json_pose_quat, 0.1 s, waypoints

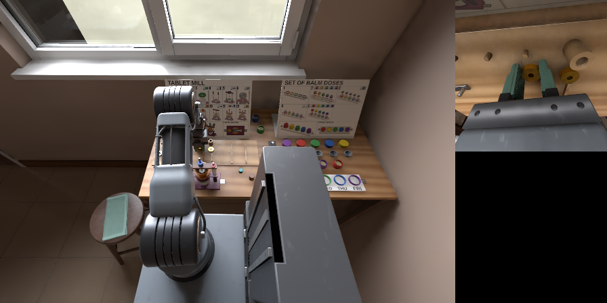R 98 -500 754, 0 0 -100, -99 -12 0, 27. Base. Head -89 54. Camera -59 94 1547, 1 -58 -81, -100 -2 0
{"arm": {"position": [0.098, -0.500, 0.754], "rotation": [0.001, -0.747, 0.665, 0.001], "gripper": 0.027}, "base": [0.000, 0.000, 0.000], "head": [-1.550, 0.948]}

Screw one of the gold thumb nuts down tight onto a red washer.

{"arm": {"position": [0.096, -0.497, 0.773], "gripper": 0.017}, "head": [-1.541, 0.947]}
